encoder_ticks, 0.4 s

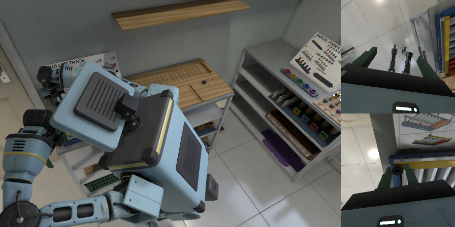R joints 119 23 -71 46 -105 101 66, 688 -269 883, 0 0 -100, -69 -72 0, 36. L joints 153 35 -86 109 -59 101 -101, 413 129 1066, 0 0 -100, 0 -100 0, 110. Torso joints 320. Base. Camera -65 527 1880, 7 -66 -75, -98 -18 7
3406,2307,1239,2576,857,3193,2793,36,3789,2442,1069,3293,1376,3195,895,110,320,0,0,2048

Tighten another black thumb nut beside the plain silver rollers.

3416,2312,1210,2581,881,3181,2209,36,3789,2442,1069,3293,1376,3195,895,110,320,0,0,2048
